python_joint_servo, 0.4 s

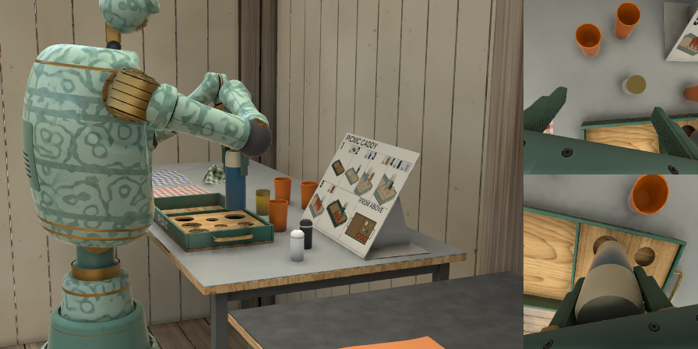R joints 75 2 -72 94 120 -138 112, 408 52 179, 0 0 -100, 43 -90 0, 59. L joints 42 37 -16 114 97 -135 67, 520 286 211, 41 -11 -91, -25 -97 0, 110. Torso joints 339. Base. Camera -282 -1869 556, 37 91 -19, 93 -37 0
right.servo_j([1.302, 0.029, -1.248, 1.636, 2.093, -2.402, 1.950])
right.gripper.move(0.059)
left.servo_j([0.735, 0.646, -0.284, 1.983, 1.697, -2.359, 1.172])
left.gripper.move(0.110)
torso.move(0.339)
base.move(0.000, 0.000, 0.000)

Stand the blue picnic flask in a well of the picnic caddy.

right.servo_j([1.274, -0.007, -1.246, 1.594, 2.040, -2.390, 1.912])
right.gripper.move(0.049)
left.servo_j([0.733, 0.646, -0.283, 1.984, 1.697, -2.358, 1.171])
